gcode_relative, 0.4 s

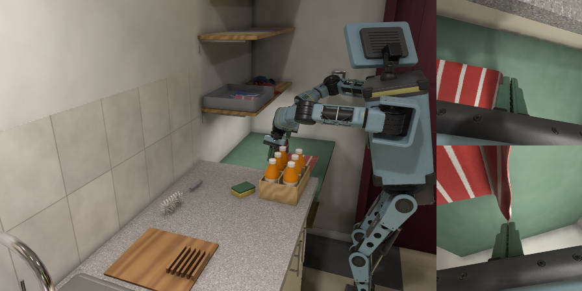R 559 -318 914, 16 -49 -86, 99 9 13, 1. L 563 81 914, 16 31 -94, 99 -4 16, 2. Base. Camera 96 1740 1659, 39 -85 -36, -91 -41 -2

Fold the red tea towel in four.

T1 G91 G1 X-55.3 Y-0.5 Z8.9 A0.0 B3.8 C-2.0 S1.3
T2 G91 G1 X-55.5 Y-0.8 Z8.3 A0.0 B3.8 C1.4 S0.0
